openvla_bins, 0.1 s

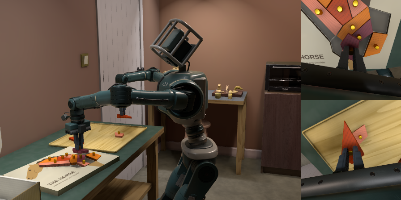R -169 79 2032, 1 98 21, -50 18 -85, 12. L -336 220 1578, 2 98 20, 70 -15 69, 12. Base. Camera 616, -2 -98 -20

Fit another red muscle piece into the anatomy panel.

140 126 122 128 117 125 0 127 133 118 128 139 130 0 128 128 128
